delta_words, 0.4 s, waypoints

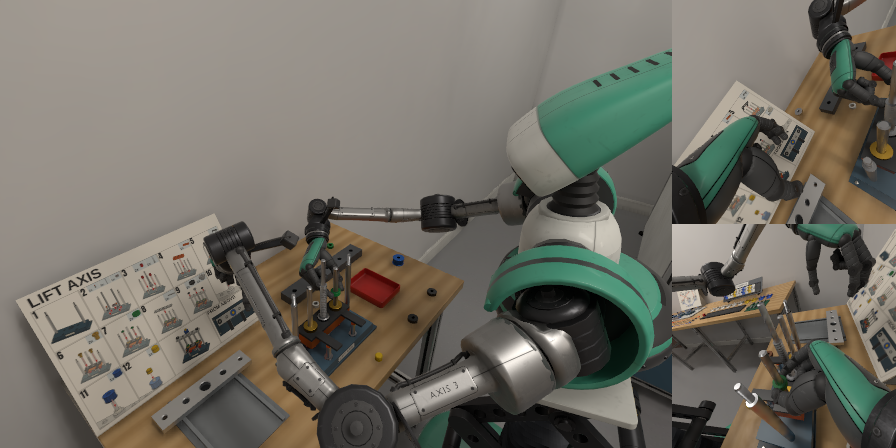R 3 600 695, 58 59 -55, -69 1 -72, 9, tips 16 30 124, 16 63 125, 7 45 63, -10 42 56, -22 41 51. L -185 534 612, 0 100 1, 31 1 -95, 66, tips 16 -6 124, 24 -87 125, 7 -88 125, -10 -40 66, -22 -40 59. Base. Camera 1498, 1 51 86, 100 -1 0

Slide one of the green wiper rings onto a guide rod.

R right 1 down 31 tipaway 0 close 9t501512497i501489496m500500500r500500500l501500500 L right 0 close 1t500500500i500500500m500500500r500500500l500500499 B500500500
